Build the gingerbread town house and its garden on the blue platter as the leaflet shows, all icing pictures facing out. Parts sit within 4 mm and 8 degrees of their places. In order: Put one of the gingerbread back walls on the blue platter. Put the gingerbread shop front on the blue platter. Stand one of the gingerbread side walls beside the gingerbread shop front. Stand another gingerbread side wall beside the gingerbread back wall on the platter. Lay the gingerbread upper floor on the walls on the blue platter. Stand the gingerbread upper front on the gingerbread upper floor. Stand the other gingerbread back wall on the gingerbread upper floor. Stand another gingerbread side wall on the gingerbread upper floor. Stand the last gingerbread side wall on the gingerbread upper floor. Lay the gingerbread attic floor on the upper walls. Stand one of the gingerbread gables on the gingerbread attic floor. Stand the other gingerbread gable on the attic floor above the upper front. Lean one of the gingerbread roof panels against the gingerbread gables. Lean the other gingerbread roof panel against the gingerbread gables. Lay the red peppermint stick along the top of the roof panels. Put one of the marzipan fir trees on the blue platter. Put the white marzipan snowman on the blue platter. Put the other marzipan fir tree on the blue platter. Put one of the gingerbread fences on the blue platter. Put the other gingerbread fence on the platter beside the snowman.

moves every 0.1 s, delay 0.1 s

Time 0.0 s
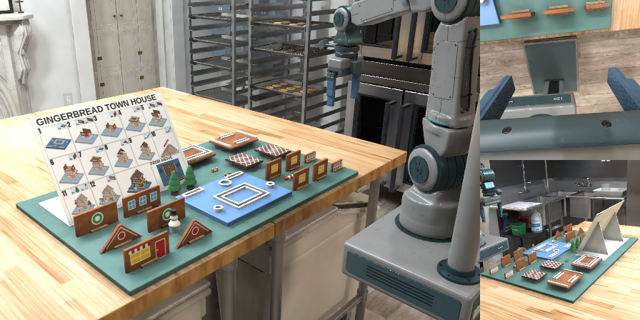C522 R577593592500600500570500571110e619516517

hold
B505500500
B518500500
B534500500
B546500500
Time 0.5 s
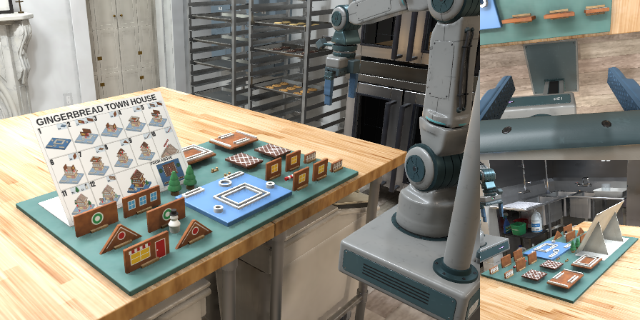C522 R572592597500600500570500571110e614516522

B552500499
B551500499
B543500499
B529500500
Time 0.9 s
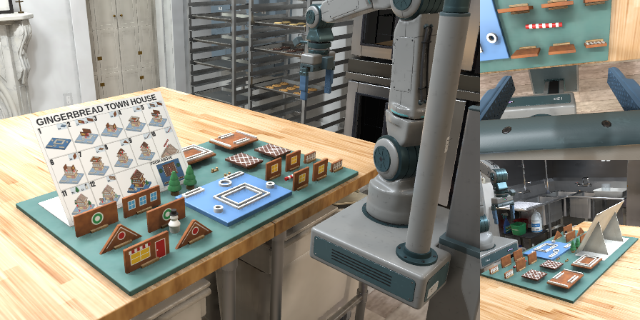C522 R556593612500600500571500571110e599516537

B512500500
hold
hold
hold
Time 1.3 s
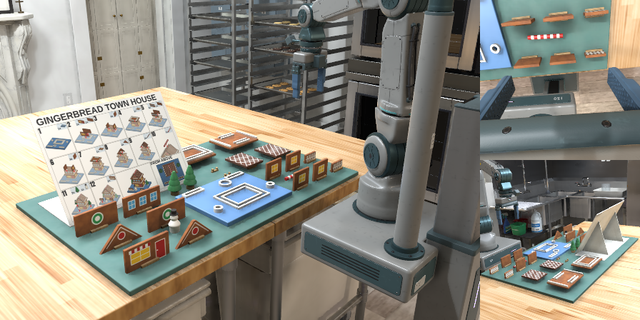C522 R555592614500600500571500571110e597516539

hold
hold
hold
R494502497500498500500
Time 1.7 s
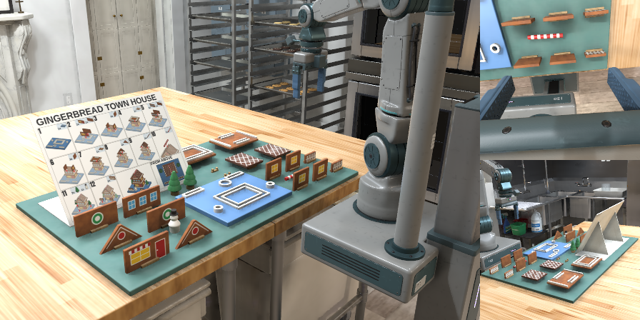C522 R555593614500600500571500571110e597516539

R486504492501495501460
R473508483502492502460
R461511476502488502460
R452514471502485503460
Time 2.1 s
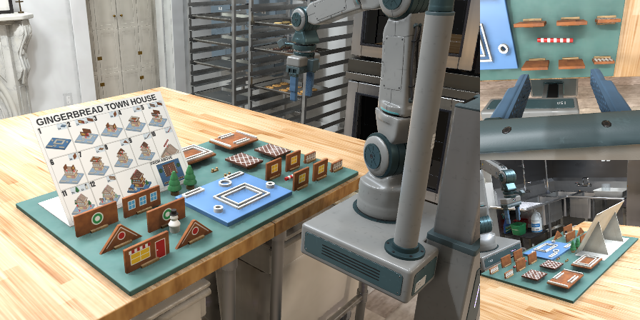C522 R541597606498600502559499581052e596516538

R448516469502483504460
R446516468502483504485
R446516467502483504500
R445516467501483504500
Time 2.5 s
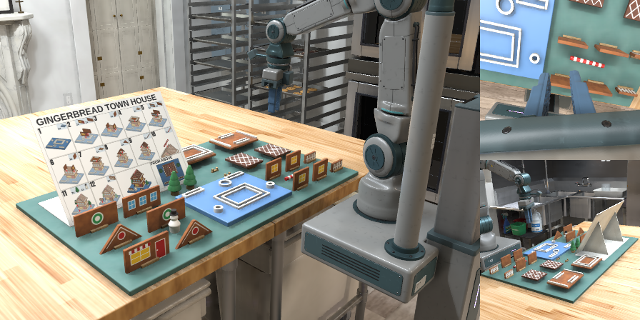C522 R521603594492600504540499592022e592516542

R445516466501482505500
R445516467501482505500
R445515467501483505500
R445516466500483505500
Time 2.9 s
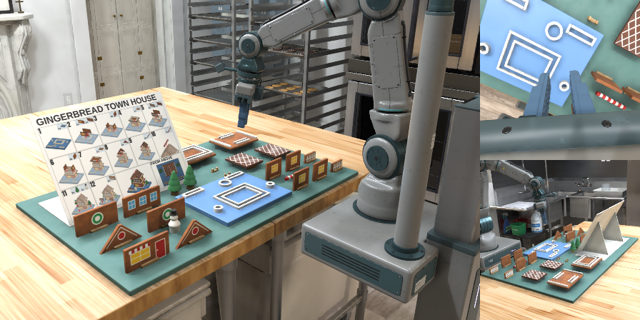C522 R498610579485599503515500599022e583518550

R445516466500483505500
R446516467500483505500
R445516467500482505500
R445516467499482505500
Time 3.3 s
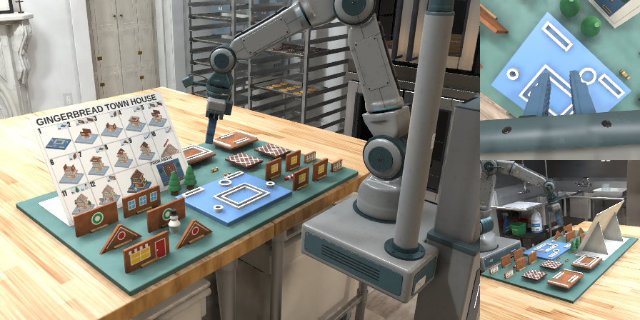C522 R471618562478598497485500599022e567524558

R445516466499483505500
R446515466499483505500
R446515466499483505500
R445516467498483505500
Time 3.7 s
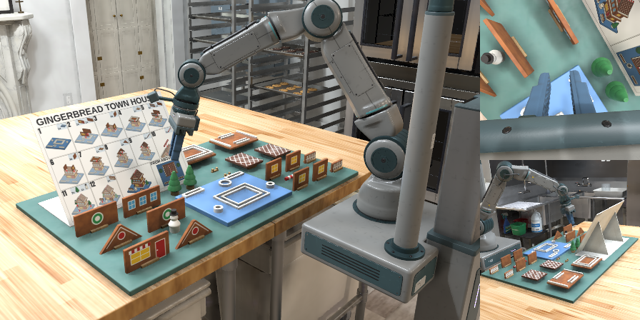C522 R451623549475596490464500593022e548535563

R445517467498483504500e453540506
R446516467498483504500
R447516467498483505500
R450515468498484504500
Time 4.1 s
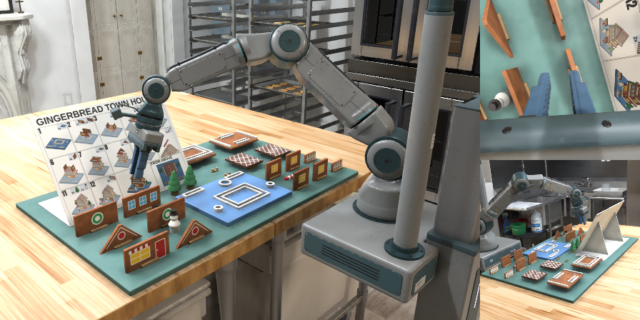C522 R426631532473594479439500579022e528553563

R455514473498486503500
R467514481498489503500
R480513488499493502500
R491510495
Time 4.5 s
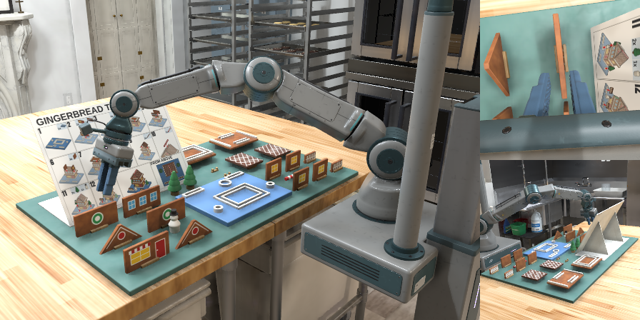C522 R414636524475593473428501570022e515571556

R496509499
R499505501500500501500
R500502501
hold
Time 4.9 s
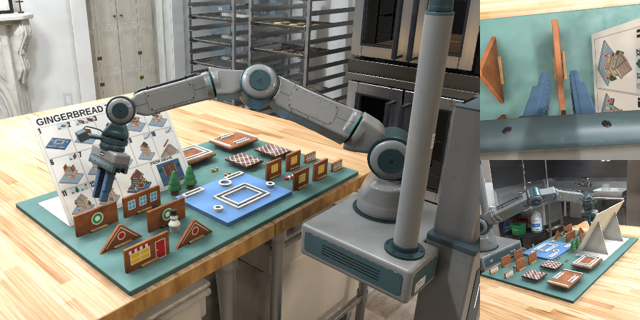C522 R413639524474593473428500569022e514573556

hold
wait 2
R501502500
R502505499
R502508499
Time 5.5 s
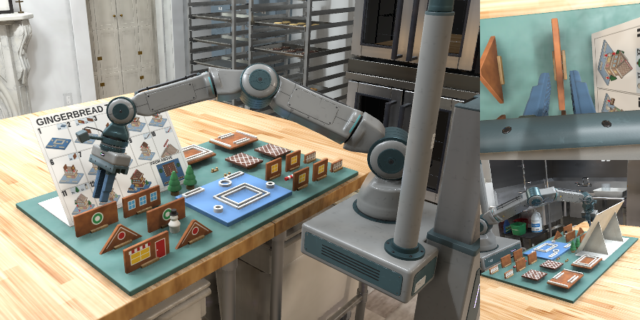C522 R413640524474593473428500569022e514573556

R500510500
R500515500
R500518500
R500517500
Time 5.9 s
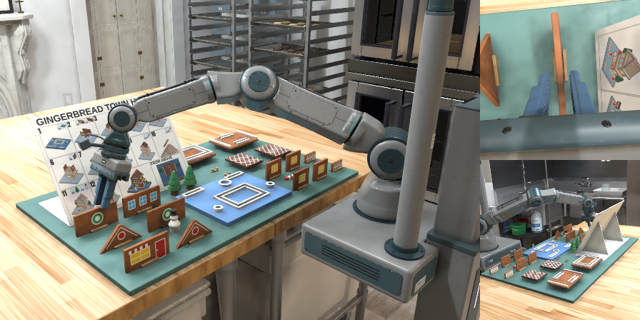C522 R413646524474593473428500569022e513575557

R500513500
R500507500
hold
hold
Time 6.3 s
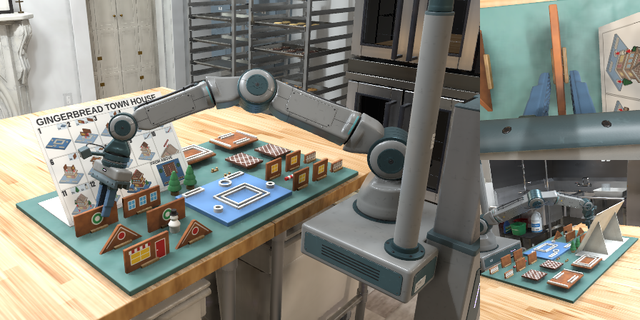C522 R413650524474593473428500569022e513576557

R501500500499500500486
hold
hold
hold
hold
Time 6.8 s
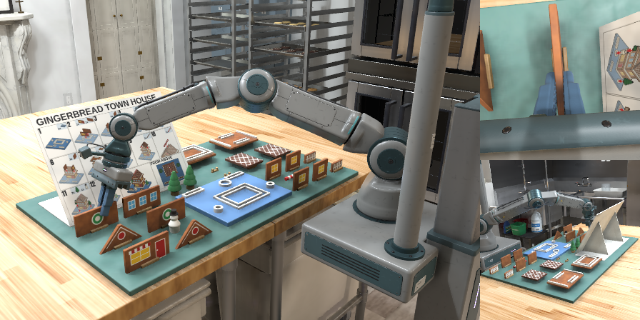C522 R413650524474593472428500569008e513576557

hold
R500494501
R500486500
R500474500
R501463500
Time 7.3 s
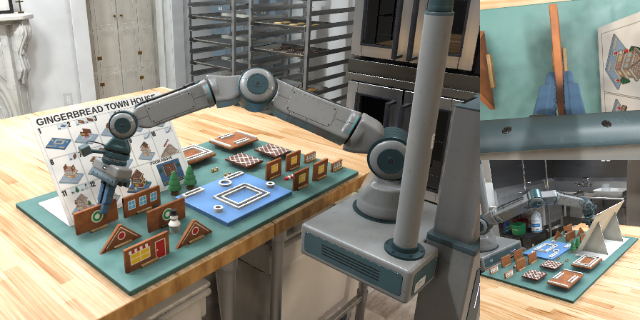C522 R413646524474593472428501569008e514574557

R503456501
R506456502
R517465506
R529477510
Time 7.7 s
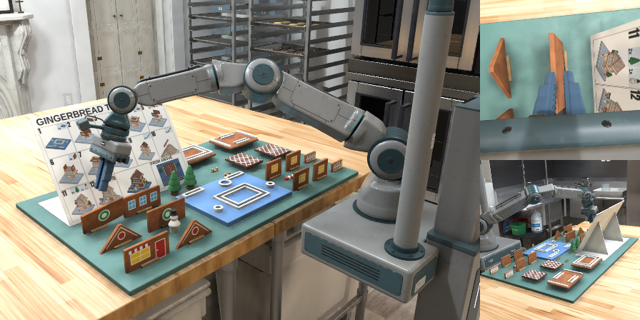C522 R416627525474592472428500569006e518565557

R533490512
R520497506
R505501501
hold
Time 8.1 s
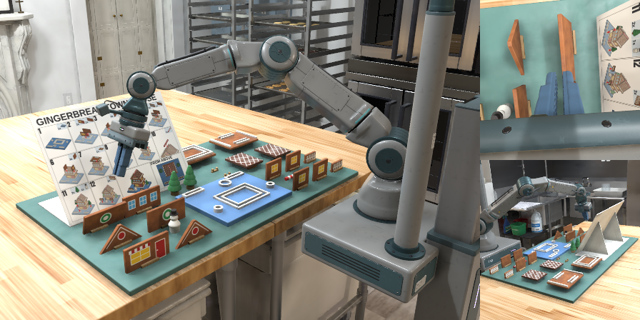C522 R425624528474592472428500569006e526556562

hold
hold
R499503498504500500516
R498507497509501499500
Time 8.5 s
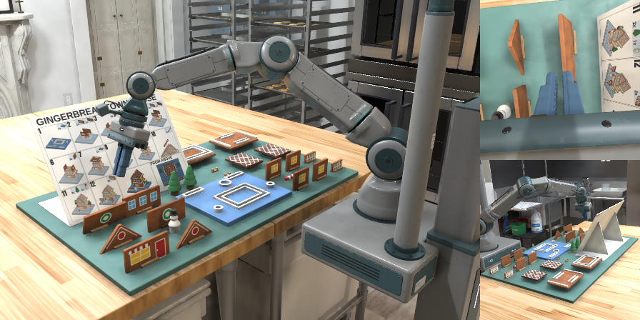C522 R425624528474593473428500569006e525556561

R496513493516502499500
R493518492523503499500
R492519490525503499500
R493518491524503499500
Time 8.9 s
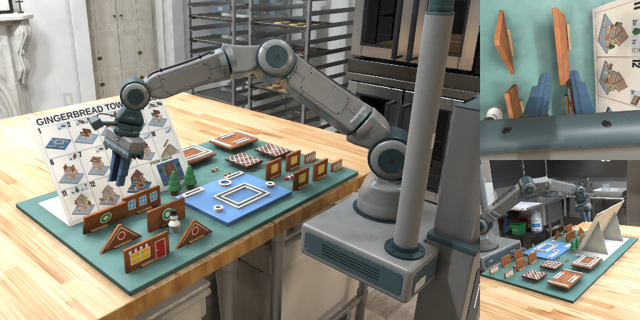C522 R423631525475597499430483569022e520558545

R495516494519502499500
R497515496512502500500
R499512499505501500500
R500508500
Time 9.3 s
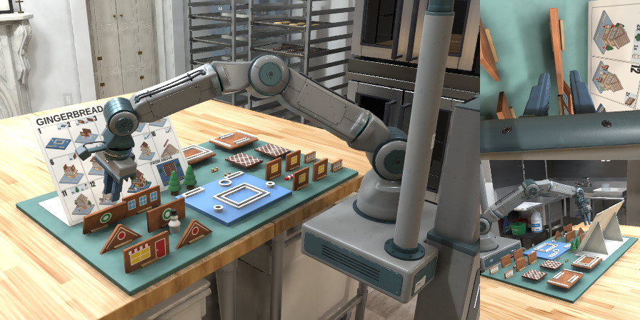C522 R421638522476595522432468565022e517563535

R500504501
hold
hold
hold
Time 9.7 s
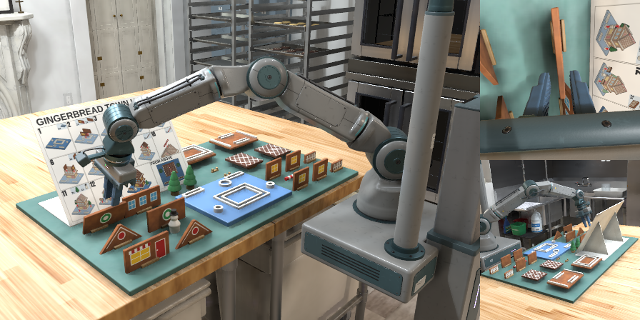C522 R421639523476595522432468565022e517563535

hold
R499506502
R497513504
R495520505
R495522505
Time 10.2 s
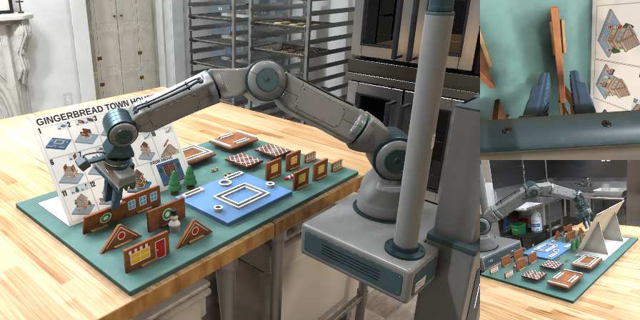C522 R420644524476595522432468565022e515566535

R496518504501500501500
R497512504
R498505501
R500502501
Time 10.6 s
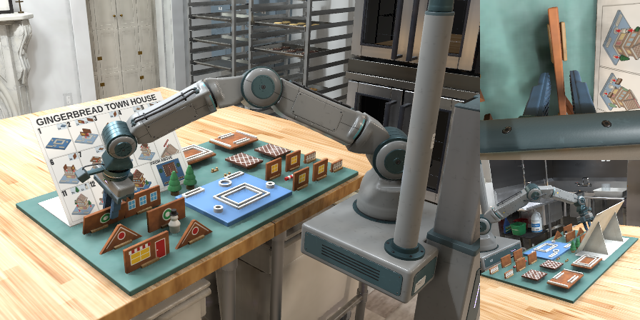C522 R418650525476594523432467565022e513569535

hold
hold
hold
R500500500500500500486
hold
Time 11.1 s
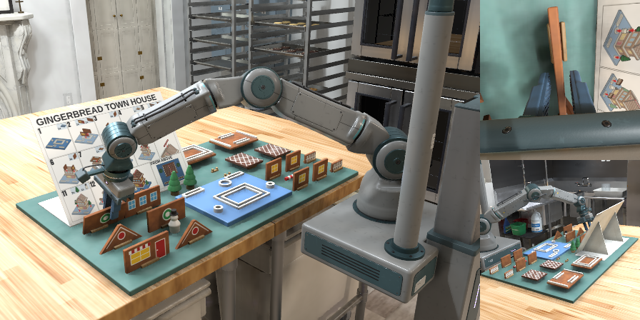C522 R418650525476594523432467565007e514569535

hold
hold
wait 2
R500494500
R500486500
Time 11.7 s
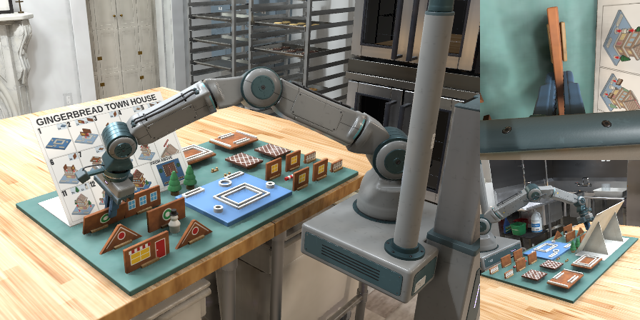C522 R418650525476594523432467565008e514569535

R500474500
R500464500
R501456500
R504454501499500499500
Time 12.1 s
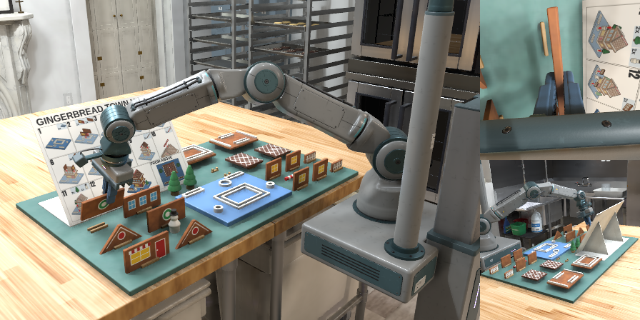C522 R418635525476594523432467565008e516564535

R512460504
R523471509498500498500
R537485513497500497500
R548497516497500496500
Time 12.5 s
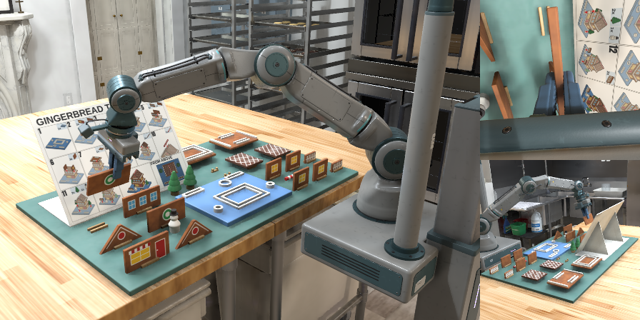C522 R428623528478596520431470566008e524552540

R555506518497500496500
R558510519496500496500
R558511520495500495500
R558511520495501495500e536475518
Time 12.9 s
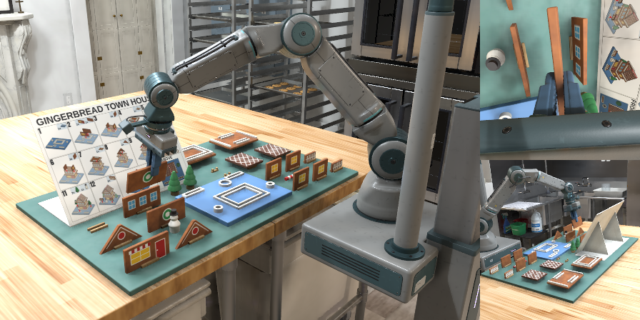C522 R452626537484598515429478567008e541536548

R558512519496500495500e536478515
R559512519496500495500
R558511519496500495500
R558511519496500495500
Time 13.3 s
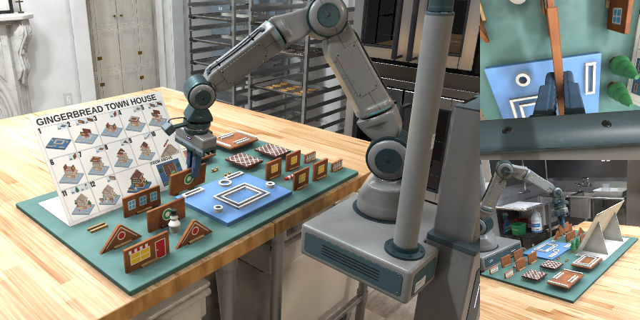C522 R477631545490599509428487569008e557527552

R558511519495500495500
R557510519495500495500
R554510519496500496500
R549510517497500496500
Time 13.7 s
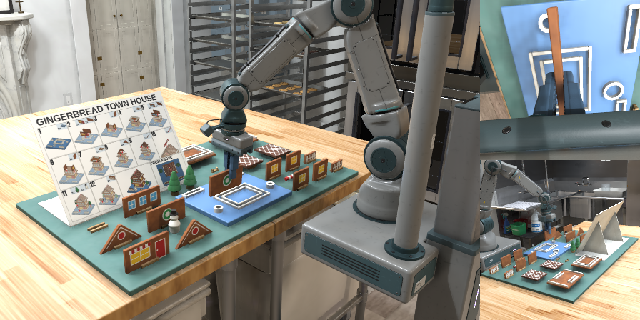C522 R501636553496600503428495569008e571521552

R538510513498500497500
R526509508498500497500
R513509504
R504508502
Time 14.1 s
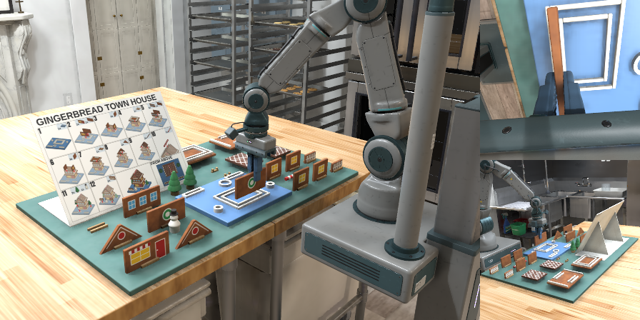C522 R513640557500600500428500569008e576520552

R500505501
R500502500
hold
hold
hold
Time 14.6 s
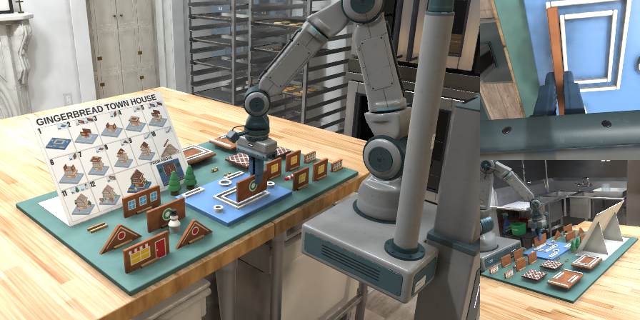C522 R514642557500600500428500569008e575520553

R501503501
R501506501
R501507500
R500506500
R500507500
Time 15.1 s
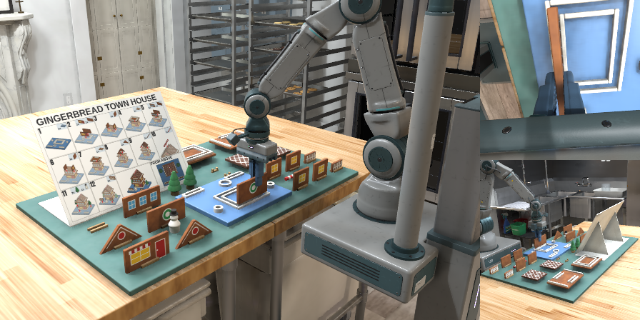C522 R514644558500600500428500569008e573521554

R500507500
R500505500
hold
hold
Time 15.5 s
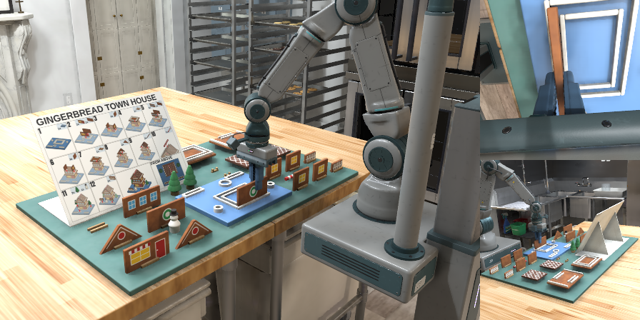C522 R514646558500600500428500569008e572522555

R500500500500500500510
hold
hold
hold
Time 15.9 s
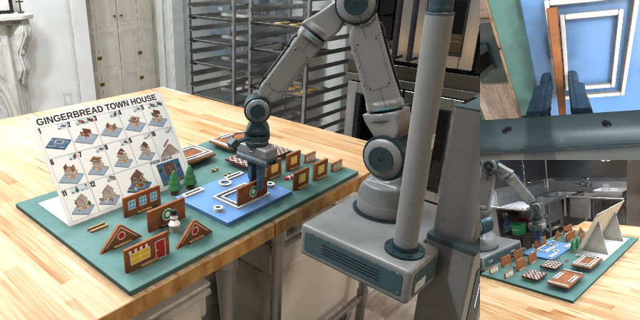C522 R514646558500600500428500569018e572522555

R500500500
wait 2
R500494500
R500486500
R499474498
R496467495
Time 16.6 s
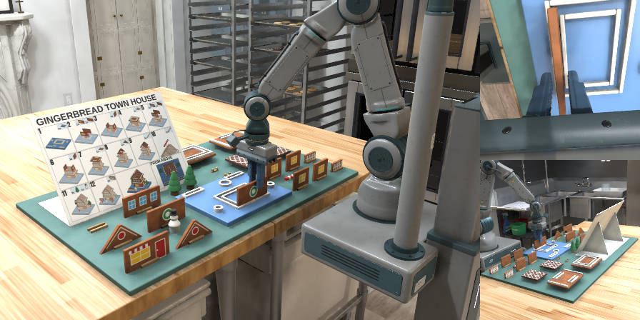C522 R514642558500600500428500569018e576520552

R488470486
R479479476
R469491465
R462499456500500500504
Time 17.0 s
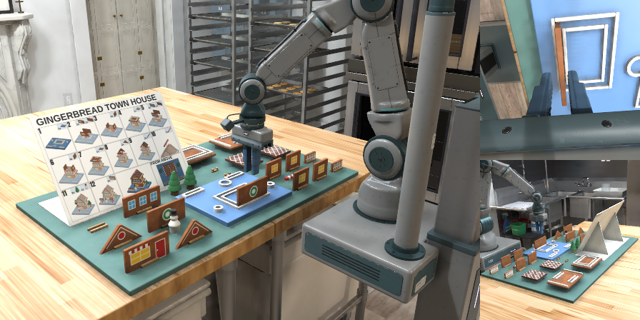C522 R507631550500600500428500569018e576520549

R459503452
R458504451
R458504451
R458503451
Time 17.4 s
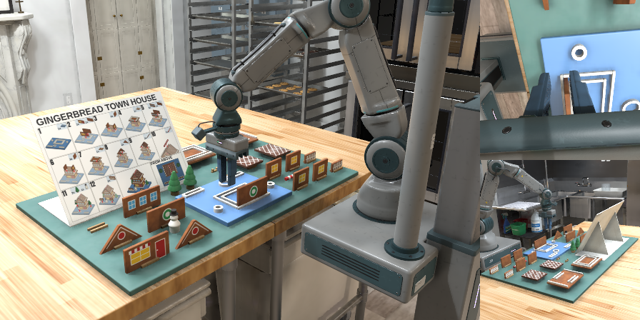C522 R490632529500600500428500569022e558526550

R458503451
R458503451
R458503451
R459503452
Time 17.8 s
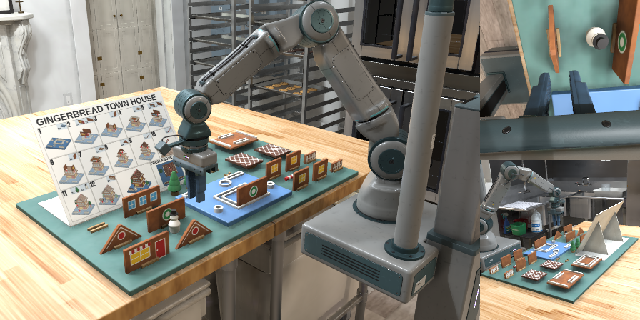C522 R471633508500600500428500569022e539537542

R462503455
R466504460
R474506471
R484508482
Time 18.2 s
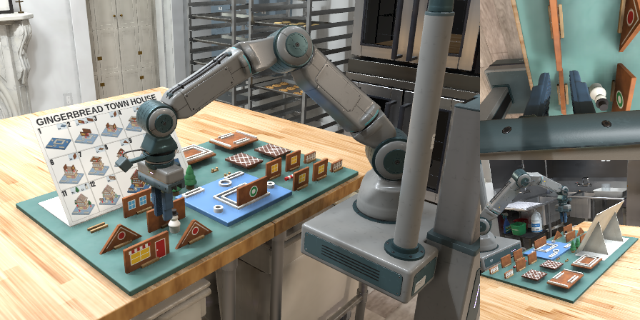C522 R455636488500600500428500569022e526550532

R493508491
R498508497
R500505500
R500502501
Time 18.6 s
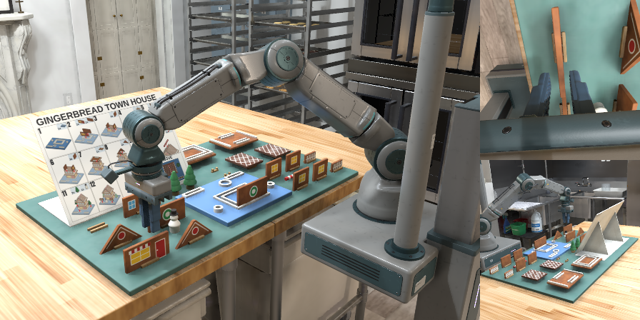C522 R453639486500600500428500569022e524553530

hold
hold
hold
R501503501
R500506500
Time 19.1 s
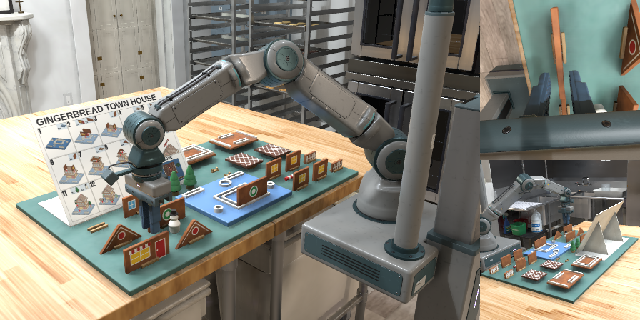C522 R453639486500600500428500569022e524553530

R500510500
R500514500
R500517500
R500518500
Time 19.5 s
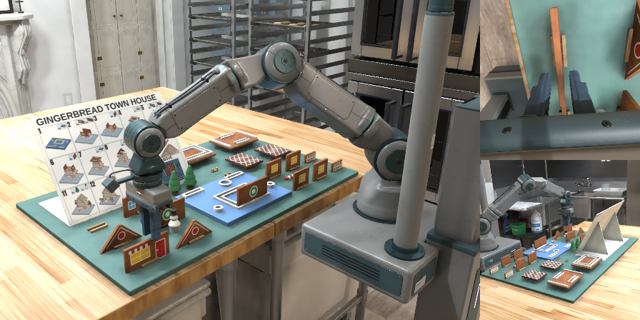C522 R453645486500600500428500569022e522555530

R500515500
R501510501
R501505500
R500502500
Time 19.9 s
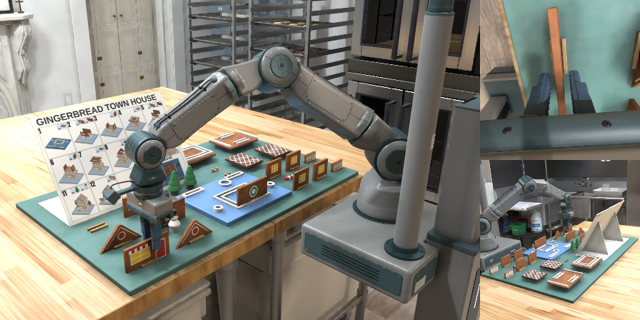C522 R453650486500600500428500569022e521557530

hold
R500499500500500500486
hold
hold
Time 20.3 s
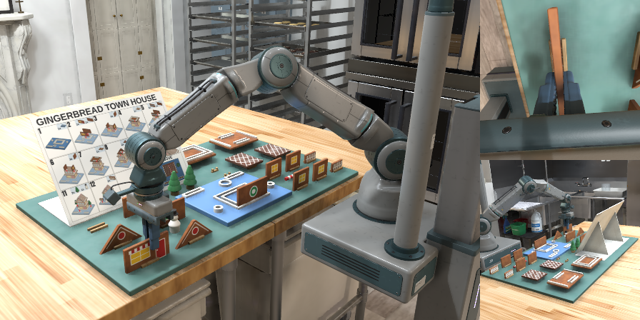C522 R453650486500600500428500569007e521557530

hold
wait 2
R500494501
R500486501500501500500
R503473505500506500500
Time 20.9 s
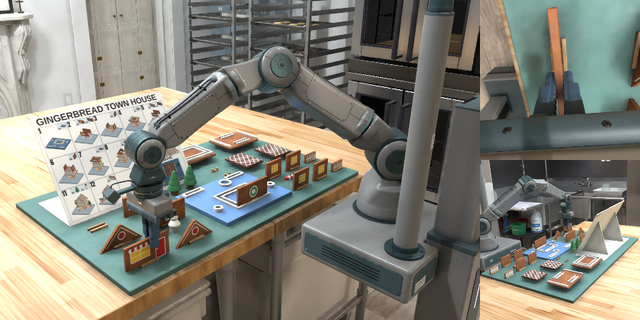C522 R453647486500600500428500569007e522556530

R507463511500513500500
R511459522500523500500
R515461530500533500500
R518472536500540500500
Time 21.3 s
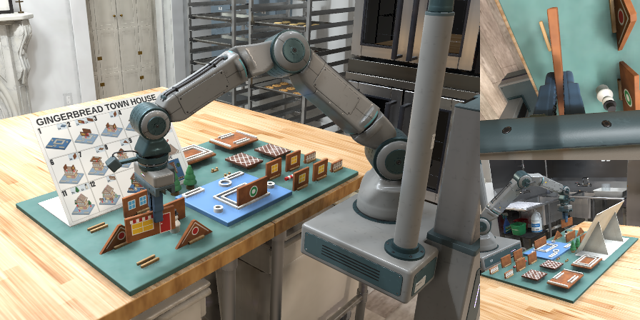C522 R457631494500600500454500589007e531545533

R520483538500542500500
R520495539500543499500
R520503539500544499500
R520507539500544500500
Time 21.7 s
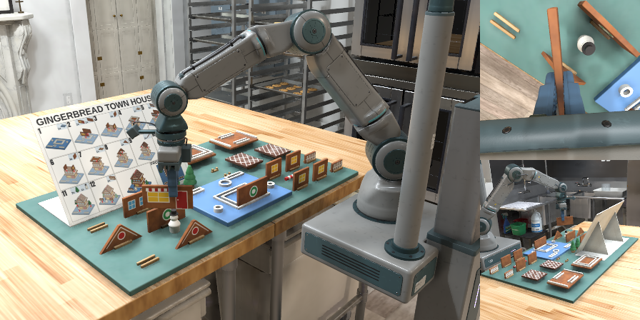C522 R465628511500600500517500598007e542535537

R520507539500544500500
R521507540500544500500
R520508540500544500500
R520507539500544500500
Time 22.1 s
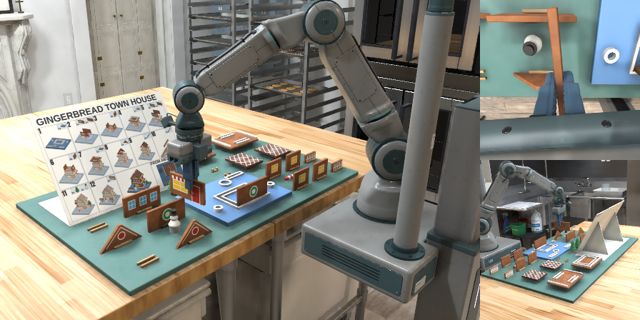C522 R474631528500600500574500567007e550530539

R520507539500544500500
R520507539500543499500
R520507539500543499500
R520507539500544500500
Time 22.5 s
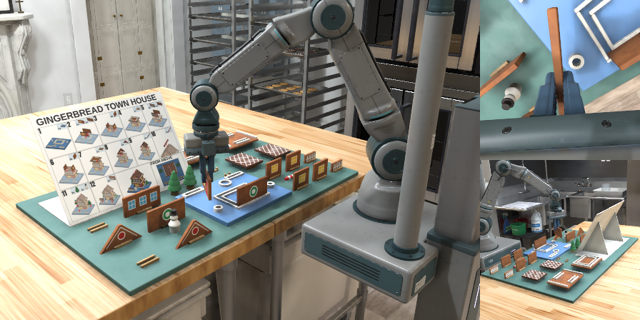C522 R483634545500600500600500507007e555527541

R520507539500544500500
R519507538500542500500
R518507535500539500500
R514507527500531500500
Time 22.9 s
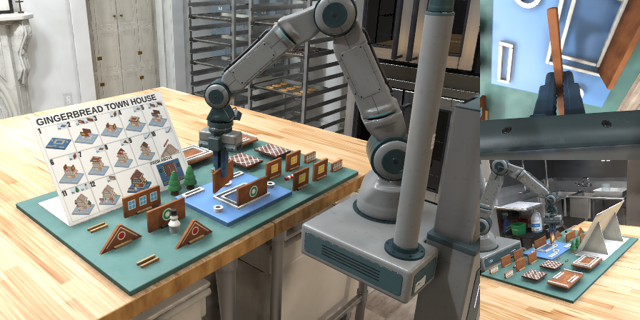C522 R491638561500600499585500447007e558525543

R510507519500521500500
R505508510501511500500
R502508503
R501506500
